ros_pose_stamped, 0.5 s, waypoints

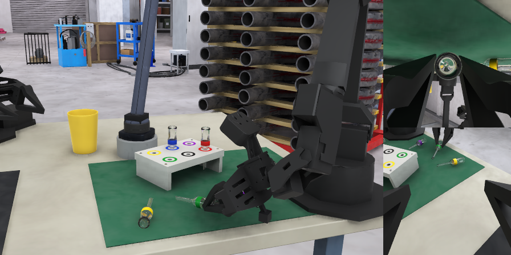R 262 -92 150, 2 94 -35, 100 -1 5, 66. L 245 272 27, -23 -79 -57, 96 -28 0, 19. Camera 843 458 336, -90 -34 -27, -35 94 2
right_pose: {position: {x: 0.2620, y: -0.0924, z: 0.1501}, orientation: {x: -0.573, y: -0.588, z: -0.419, w: 0.388}}
right_gripper: {position: 0.0660}
left_pose: {position: {x: 0.2447, y: 0.2717, z: 0.0275}, orientation: {x: 0.708, y: 0.530, z: -0.373, w: 0.279}}
left_gripper: {position: 0.0193}

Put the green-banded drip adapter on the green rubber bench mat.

right_pose: {position: {x: 0.2620, y: -0.0921, z: 0.1501}, orientation: {x: -0.573, y: -0.589, z: -0.419, w: 0.387}}
left_pose: {position: {x: 0.2435, y: 0.2683, z: 0.0163}, orientation: {x: 0.705, y: 0.532, z: -0.375, w: 0.282}}
left_gripper: {position: 0.0181}
